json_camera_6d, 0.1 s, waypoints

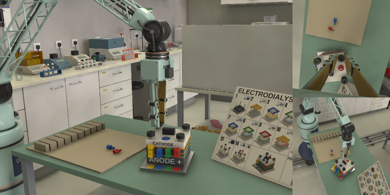R 47 85 1349, 2 97 24, 53 -21 82, 34. Base. Camera 1397, -3 -97 -23
{"arm": {"position": [0.047, 0.085, 1.349], "rotation": [-0.847, -0.106, 0.521, 0.532, -0.212, 0.820], "gripper": 0.034}, "base": [0.000, 0.000, 0.000]}

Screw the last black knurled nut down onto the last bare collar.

{"arm": {"position": [0.047, 0.085, 1.348], "rotation": [-0.832, -0.111, 0.543, 0.554, -0.210, 0.806], "gripper": 0.023}, "base": [0.000, 0.000, 0.000]}
